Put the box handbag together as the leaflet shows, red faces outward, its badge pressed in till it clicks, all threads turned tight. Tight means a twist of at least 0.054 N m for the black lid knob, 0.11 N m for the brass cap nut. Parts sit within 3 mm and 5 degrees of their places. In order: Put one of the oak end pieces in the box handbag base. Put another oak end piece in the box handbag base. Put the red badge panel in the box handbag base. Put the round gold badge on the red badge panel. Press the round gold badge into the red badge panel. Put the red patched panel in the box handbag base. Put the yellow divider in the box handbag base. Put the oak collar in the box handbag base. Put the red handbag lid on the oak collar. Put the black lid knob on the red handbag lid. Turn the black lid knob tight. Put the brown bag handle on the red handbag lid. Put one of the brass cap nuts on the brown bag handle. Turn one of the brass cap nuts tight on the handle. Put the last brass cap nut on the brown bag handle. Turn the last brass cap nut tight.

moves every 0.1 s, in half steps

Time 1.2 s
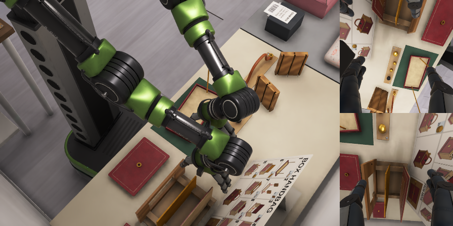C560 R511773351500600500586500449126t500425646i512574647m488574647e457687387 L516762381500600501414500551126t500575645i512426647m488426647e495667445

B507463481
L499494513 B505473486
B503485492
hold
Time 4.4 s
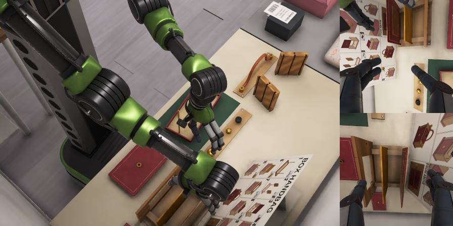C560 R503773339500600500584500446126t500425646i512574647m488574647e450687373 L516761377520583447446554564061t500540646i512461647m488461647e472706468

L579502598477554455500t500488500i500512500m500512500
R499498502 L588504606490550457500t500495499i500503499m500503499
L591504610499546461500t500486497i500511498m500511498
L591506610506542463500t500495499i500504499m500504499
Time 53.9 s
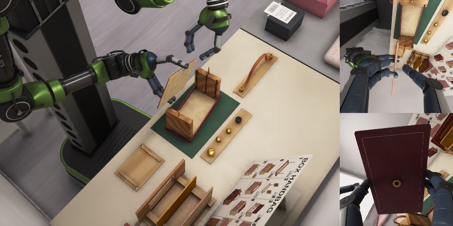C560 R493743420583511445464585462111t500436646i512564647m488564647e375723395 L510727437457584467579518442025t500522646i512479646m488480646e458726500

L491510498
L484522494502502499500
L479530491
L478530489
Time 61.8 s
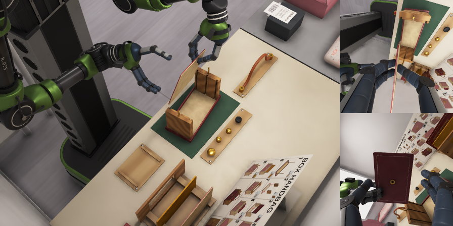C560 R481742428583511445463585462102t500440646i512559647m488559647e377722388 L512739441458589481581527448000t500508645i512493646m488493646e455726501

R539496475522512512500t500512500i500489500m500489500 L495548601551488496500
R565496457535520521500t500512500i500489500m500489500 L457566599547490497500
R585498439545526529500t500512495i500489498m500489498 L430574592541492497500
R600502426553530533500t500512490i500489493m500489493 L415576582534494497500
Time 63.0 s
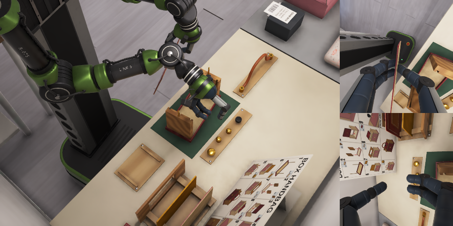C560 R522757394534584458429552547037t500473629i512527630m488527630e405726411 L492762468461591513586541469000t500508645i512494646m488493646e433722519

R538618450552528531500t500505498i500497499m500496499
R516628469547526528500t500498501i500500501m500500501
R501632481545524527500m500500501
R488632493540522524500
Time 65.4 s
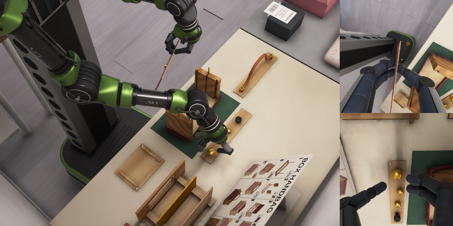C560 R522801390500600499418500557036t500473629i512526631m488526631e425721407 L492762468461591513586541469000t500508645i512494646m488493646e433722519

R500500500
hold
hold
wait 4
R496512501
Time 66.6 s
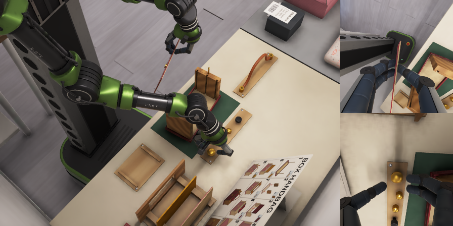C560 R522806390500600500415500553036t500473629i512526631m488526631e426720406 L492762468461591513586541469000t500508645i512494646m488493646e433722519

R498530501
R498530501
R498526501
R498520501
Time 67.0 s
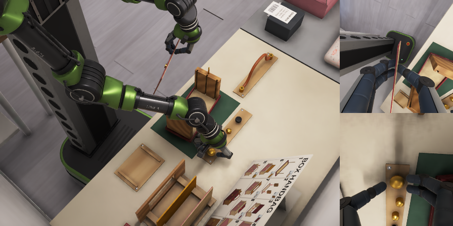C560 R522810390500600500415500553036t500473629i512526631m488526631e429720406 L492762468461591513586541469000t500508645i512494646m488493646e433722519

Lt500478488i500524485
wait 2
R498498501
hold
Rt500505500i500495500m500495500
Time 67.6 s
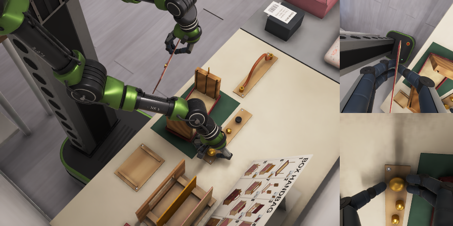C560 R522812390500600500415500553036t500473629i512526631m488526631e429719406 L492762468461591513586541469000t500508645i512494645m488493646e433722519

hold
Rt500505500i500495500m500495500
Rt500505500i500495500m500495500
Rt500505500i500495500m500495500
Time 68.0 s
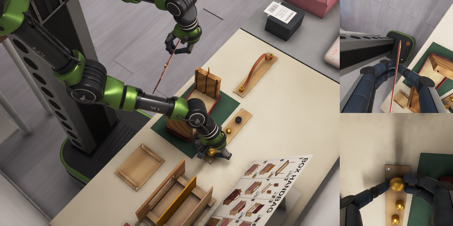C560 R522812390500600501415500553025t500479629i512521631m488521631e429719406 L492762468461591513586541469000t500508645i512494645m488493646e433722519

Rt500499500i500498500m500495500
Rt500501499i500499499m500499499
Rt500504497i500498498m500498498
Rm500499499
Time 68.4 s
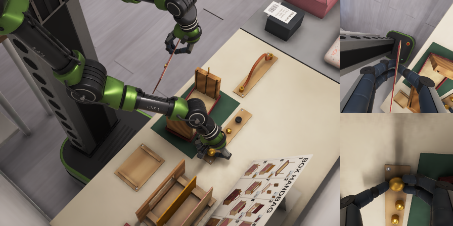C560 R522812390500600501415500553023t500479629i512520631m488519631e429719406 L492762468461591513586541469000t500508645i512494645m488493646e433722519

Ri500497499m500498499
Rt500504499
hold
hold
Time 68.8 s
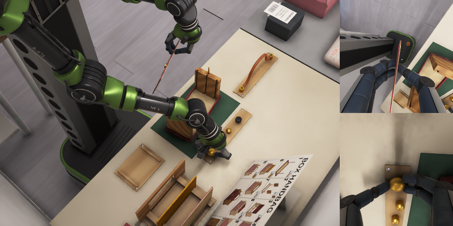C560 R522812390500600501415500553022t500480629i512520631m488519631e429719406 L492762468461591513586541469000t500508645i512494645m488493646e433722519

R498490501 L501478496497504497500
R498482501 L506458486493508491500
R498472501 L521438465489514482500
R498460499500502500500 L536430442485518477500
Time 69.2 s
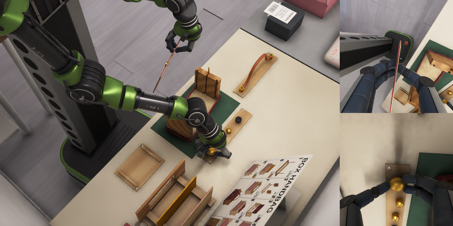C560 R522810390500600500415500553022t500480629i512520631m488519631e428720406 L493757466466593512586536465000t500508645i512494645m488493646e434723519

R496434499504504501500 L551438421482520474500
R496408499507508502500 L558454411480522472500
R489386499511512503500 L551472421480522472500
R485372498514516504500 L538484442480520474500
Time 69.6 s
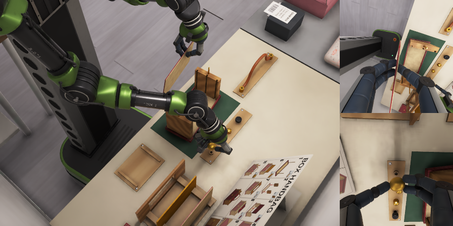C560 R522800389500600503417498556022t500480629i512520631m488519631e423721406 L502749454479598506586521453000t500508645i512494645m488493646e442725514

R472366497519520507500 L521492465
R460372499523526508500 L508496485491506490500t500478489
R445408497530534512500
R436452495537540513500
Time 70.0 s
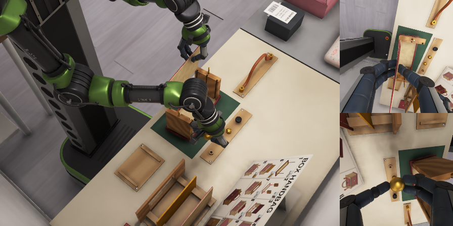C560 R516777389497599516426488567022t500480629i512520631m488519631e419723405 L506748448489599500584509446000t500508645i512494645m488493646e442725514

R446498494535538513500
R463528496528532511500
R481532499519520507500
hold
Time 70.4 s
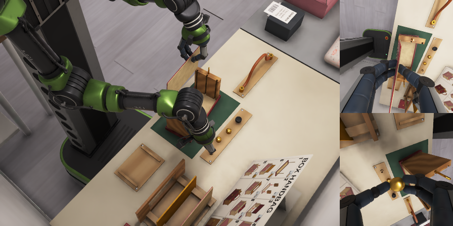C560 R509779389496594533441471576022t500480629i512520631m488519631e417723404 L506748448489599500584509446000t500508645i512494645m488493646e442725514

R496506501
hold
hold
hold
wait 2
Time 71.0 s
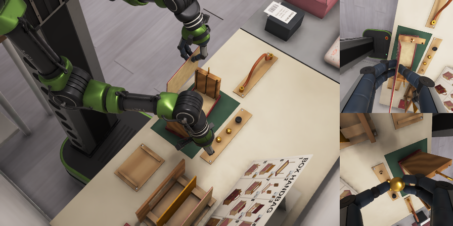C560 R509780389496594535442470576022t500480629i512520631m488519631e417723403 L506748448489599500584509446000t500508645i512494645m488493646e441725514

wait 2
L498500501498498499500
L496500501495494497500
L496502501493492496500
L494502502490492494500
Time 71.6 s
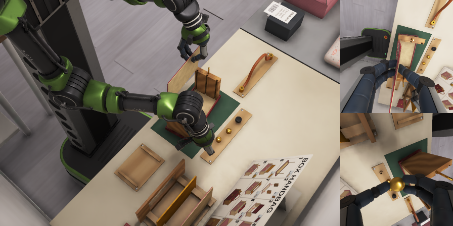C560 R509780389496594535442470576022t500480629i512520631m488519631e417723403 L506748448490600498585507448000t500508645i512494645m488493646e440724516

L496502501
hold
hold
hold
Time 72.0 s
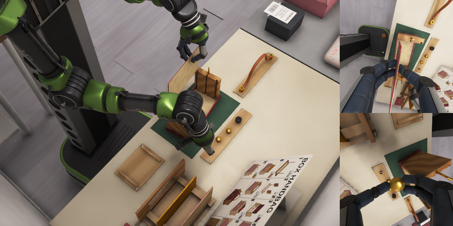C560 R509780389496594535442470576022t500480629i512520631m488519631e417723403 L506749448492600494586504450000t500508645i512495645m488493646e438724517

hold
hold
Li500523487m500521488
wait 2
L498502501500498500500
L498506501
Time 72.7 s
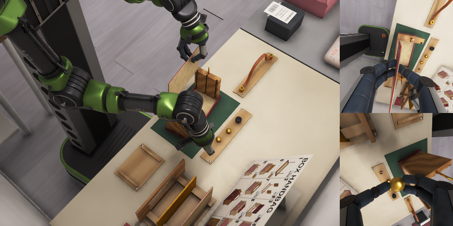C560 R509780389496594535442470576022t500480629i512520631m488519631e417723403 L506749448492600494586504450000t500508645i512495645m488493646e438724518

L498508501
L497510503499498498500
L496510501
L496510501
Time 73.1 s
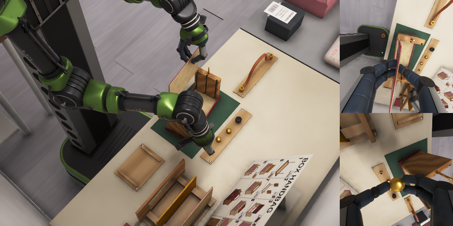C560 R509780389496594535442470576022t500480629i512520631m488519631e417723403 L506751448493600494587503451000t500508645i512495645m488493646e438723518

Rt500502499m500497498 L498510501
L498510501
L498508501
L499508502
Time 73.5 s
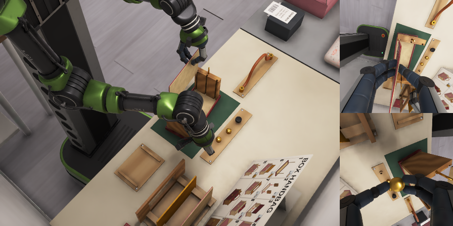C560 R509780389496594535442470576022t500479629i512519631m488519630e417723403 L506753448493600494587503451000t500508645i512495645m488493646e437723519

L499506502502500499500
L498504501503500497500
L497504497505500496500
L495502495505500496500
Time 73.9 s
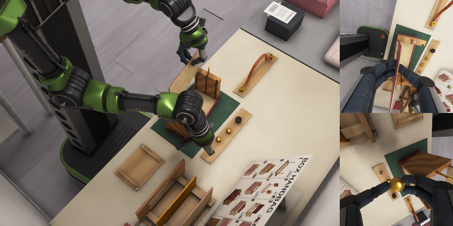C560 R509780389496594535442470576022t500479629i512519631m488519630e417723403 L506754448494600496587503451000t500508645i512495645m488493646e437723519

L495504495505500496500
L495504495505500496500
L495506495
L495506497
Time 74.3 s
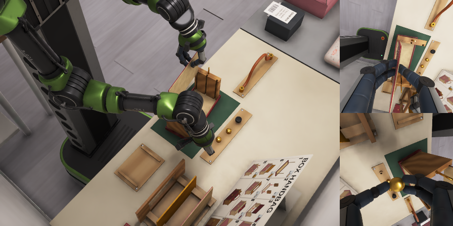C560 R509780389496594535442470576022t500479629i512519631m488519630e417723403 L505754447496600499587503451000t500508645i512495645m488493646e439723520

L496506499
hold
hold
hold
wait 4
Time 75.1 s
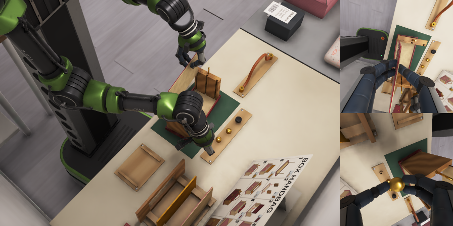C560 R509780389496594535442470576022t500479629i512519631m488519630e417723403 L505755447496600499587503451000t500508645i512495645m488493646e439723520

L498520501
L498542501
L498564501
L498572501
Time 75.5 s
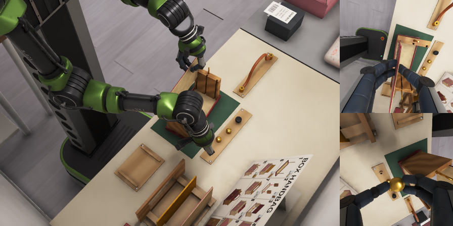C560 R509780389496594535442470576022t500479629i512519631m488519630e417723403 L505762447496600499587503451000t500508645i512495645m488493646e438723521

L498578501
L498580501
L498578501
L499572502
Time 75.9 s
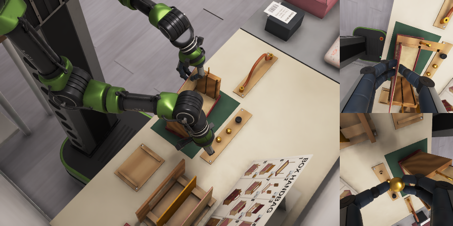C560 R509780389496594535442470576022t500479629i512519631m488519630e417723403 L505776447496600499587503451000t500508645i512495645m488493646e437723522

L499556502
Rt500503499i500497498m500498500 L498538501
L498524501
L498516501
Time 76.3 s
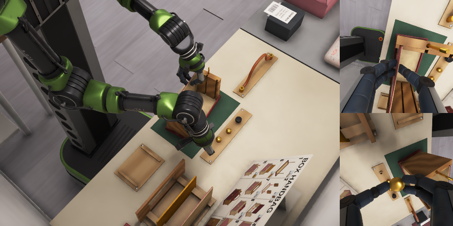C560 R509780389496594535442470576022t500479629i512519630m488519630e417723403 L505782447496600499587503451000t500508645i512495645m488493646e437722522

L498510501500502500500
hold
hold
hold
R493500483488494503500
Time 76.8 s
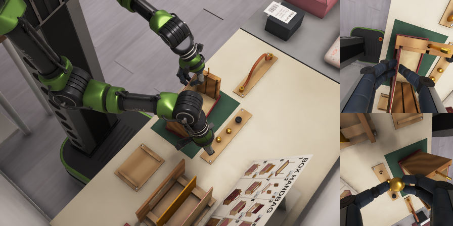C560 R509780389496594535442470576022t500479629i512519630m488519631e417723403 L505783447496600499587503450000t500508645i512495645m488493646e437722522

R486500471477486506500
R470490475462476506500
R453478494454466507500
R435462527447460504500
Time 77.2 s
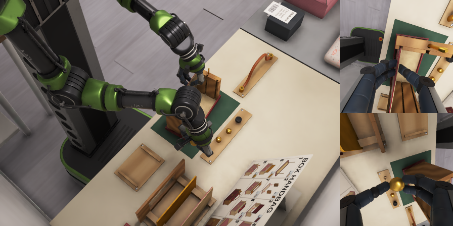C560 R505779385490598517435480573022t500479629i512519630m488519631e414724405 L505783447496600499587503450000t500508645i512495645m488493646e437722522

R423452551445458503500
R411444568444456501500
R406440578446456499500
R402440579448454498500
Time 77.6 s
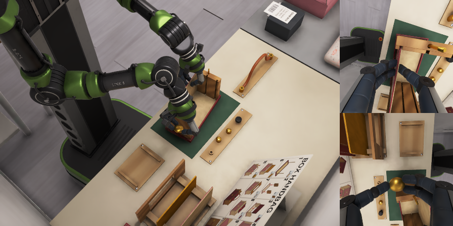C560 R492770394489598483419501558022t500479629i512519630m488519631e398726409 L505783447496600499587503450000t500508645i512495645m488493646e437722522

R403444577449452497500
R410454573449452497500
R421466566451452495500
R436482559451452495500 L498500501
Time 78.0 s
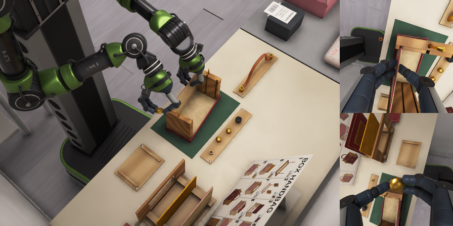C560 R477762405500589454407516531022t500479629i512519630m488519631e382725404 L505783447496600499587503450000t500509645i512495645m488493646e437722522

R449498556451450495500
R468516555449452496500t500504499i500498500
R482530553448452494500
R494546554448454494500
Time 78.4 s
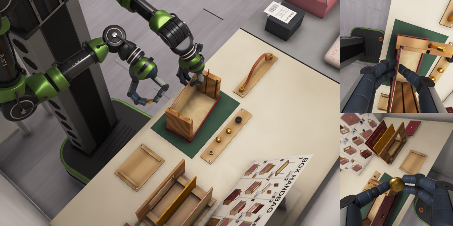C560 R471763414519572433403524499022t500480629i512520631m488519631e378724396 L505783447496600499587503450000t500509645i512495645m488493646e437722522

R502556553448454492500
R513566554448454492500
R519572555447454490500
R528576555447454490500
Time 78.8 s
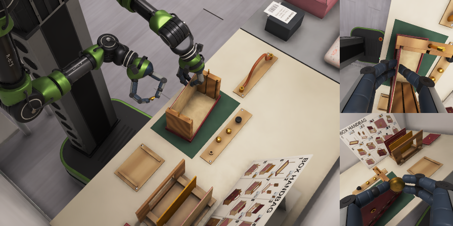C560 R473772422541548422409523467022t500480629i512520631m488519631e383725395 L505783447496600499587503450000t500509645i512495645m488493646e437722522

R534578555449454489500
R544578554449454489500
R550576554450452491500
R561572554452450491500
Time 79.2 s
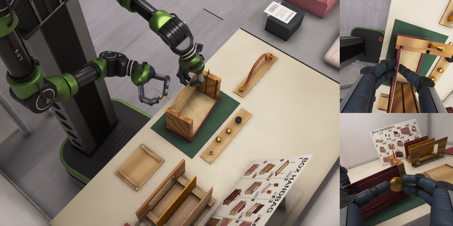C560 R481784431563521425422515439022t500480629i512520631m488519631e391726405 L505783447496600499587503450000t500509645i512495645m488493646e437722522

R566566552455450494500 Li500522487m500521487
R564556544462454496500
R555544534468462498500
R537528521479474500500
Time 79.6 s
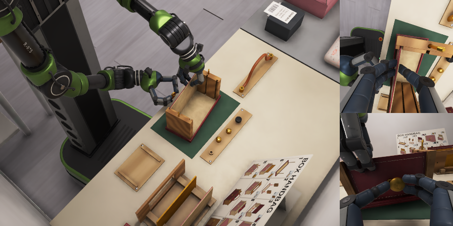C560 R491792438579503439439502421022t500480629i512520631m488519631e400726416 L505783447496600499587503450000t500509645i512495645m488493645e437722522

hold
hold
hold
hold
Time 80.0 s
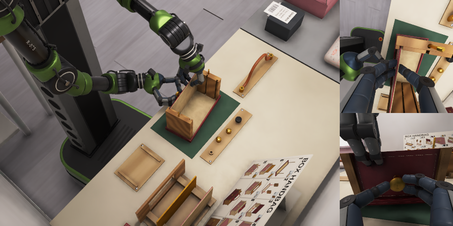C560 R495795440584499446446496416022t500480629i512520631m488519631e403725419 L505783447496600499587503450000t500509645i512495645m488493645e437722522

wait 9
L499502498
hold
hold
hold
R505500496t500507496i500494497m500494497
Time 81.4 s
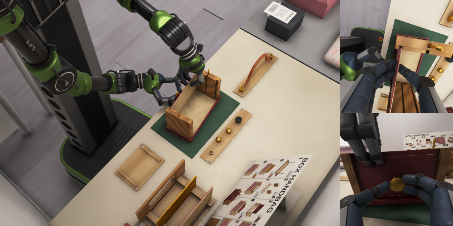C560 R495795440584499446446496416022t500480629i512520631m488519631e403725419 L505783447496600499587503450000t500508645i512495645m488493645e437723522

R511502495500502500500t500513493i500489495m500489495
R514502492t500517489i500486493m500486492
R514502492499502498500t500516490m500487493
R512502490m500486493
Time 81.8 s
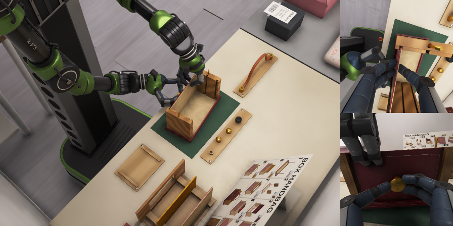C560 R497795439584499445445496416019t500482628i512519630m488518630e405725420 L505783447496600499587503450000t500508645i512495645m488493645e437723522

R510500493t500515492
R509500493
R507498496
R507500494
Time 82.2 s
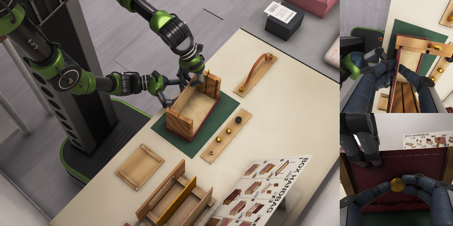C560 R498795438584499445445496417019t500482628i512519630m488518630e406725421 L505783447496600499587503450000t500508645i512495645m488493645e437723522

R507500494
hold
hold
L498500501
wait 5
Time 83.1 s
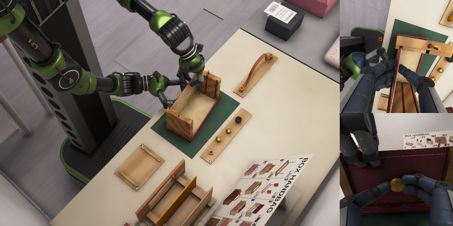C560 R499796438583499445445496417019t500482628i512519630m488518630e407725421 L505783447496600499587503450000t500509645i512495645m488493645e437723522

Rt500508496i500493497m500493497 Lt500488495i500511495m500511495
Rt500501500i500499500m500499500 Lt500501500i500501500m500501500
Rt500499500i500501500m500501500 Lt500501500i500499500m500499500
Rt500498500i500502500m500502500 Lt500502500i500497500m500497500
R500498500t500497500i500503500m500503500 Lt500503499i500496499m500496499
Rt500492500i500507500m500508500 Lt500508499i500491500m500492500
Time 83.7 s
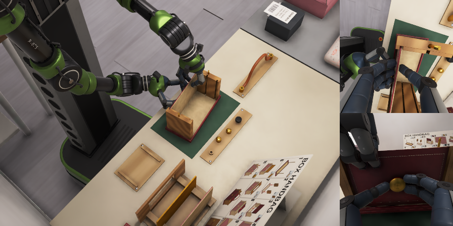C560 R499796438584499445445496417026t500478628i512522631m488522630e407725421 L505783447496600499587503450006t500513645i512491645m488490645e437723522

Rt500490501i500508500m500508500 Lt500516499i500486501m500486501
Rt500490502i500505500m500505500 Lt500512500i500487501
Rt500492502 Lt500506501
Lt500501500
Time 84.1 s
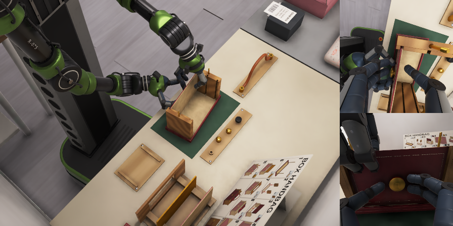C560 R499795438584499445445496417042t500469629i512528631m488528630e406725421 L505783447496600499587503450031t500526646i512477646m488477647e437723522

hold
Rt500498501
R500500500
Rt500499502
R493500504t500500502
R480500512
R467500522t500501500
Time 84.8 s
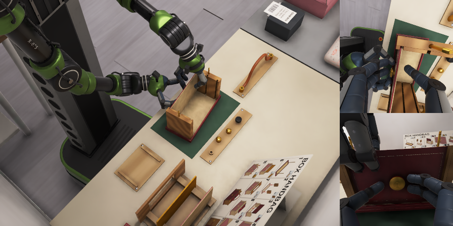C560 R498796438584499445445496416043t500468631i512528631m488528630e406725421 L505783447496600499587503450032t500525645i512476646m488477647e437723522

R454500529t500503499
R445498534
R440500538t500502499
R438500538
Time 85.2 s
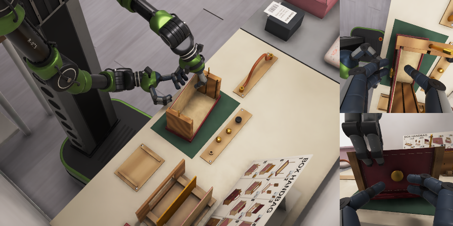C560 R490796444584499445445496417041t500470630i512528631m488528630e403725421 L505783447496600499587503450032t500525645i512476646m488477647e437723522

R440500538
R452500530
R470500519
hold
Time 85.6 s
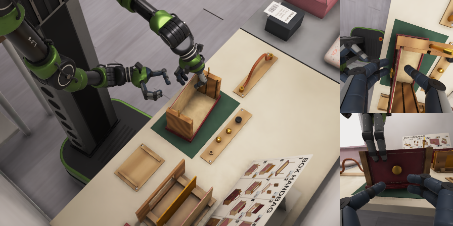C560 R482796449584499445445496416040t500471629i512528631m488528630e401725422 L505783447496600499587503450032t500525645i512476646m488477647e437723522

hold
hold
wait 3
R500500500
hold
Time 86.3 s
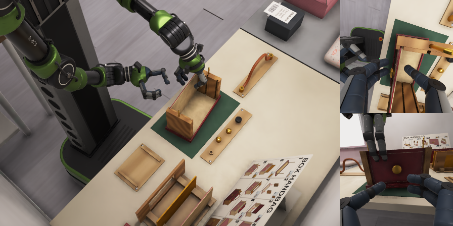C560 R482796449584499445445496417040t500471629i512528631m488528630e401725423 L505783447496600499587503450032t500525645i512476646m488477647e437723522

hold
hold
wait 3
L488502487499502498500
L478504473501504496500
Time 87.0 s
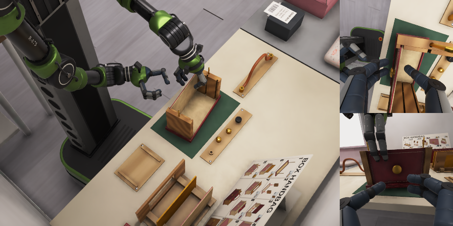C560 R482796449583499445445496417040t500471629i512528631m488528630e401725423 L505783446496600499587503450032t500525645i512476646m488477647e437723522

L468506461500506494500
L467508457500506494500
L471514462500506494500
L475522472
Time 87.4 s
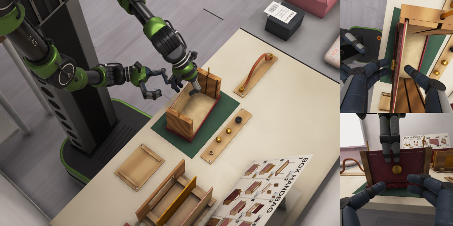C560 R482796449583499445445496417040t500471629i512528631m488528630e401725423 L500785440500600500585500447032t500525645i512476646m488477647e441723523

L484528481
L491534490
L497536497
L498536499
